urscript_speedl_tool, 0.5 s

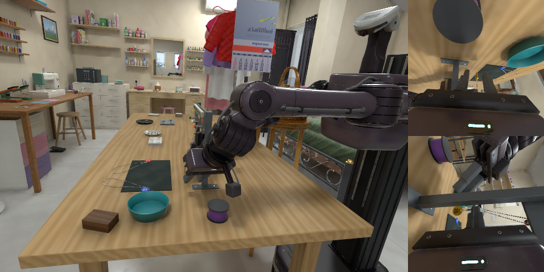R -31 235 569, -50 4 -86, -2 -100 -4, 0. L -11 266 515, -37 74 56, -89 -11 -44, 30. Camera 1106, 2 28 96, 100 -6 0

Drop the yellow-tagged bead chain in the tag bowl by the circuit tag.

speedl(in_tool([0.000, 0.000, 0.000, 0.00, 0.00, 0.00]), a=5) # right
rq_move(255) # right
speedl(in_tool([-0.029, 0.006, 0.063, 0.00, 0.00, 0.00]), a=5) # left
rq_move(185) # left
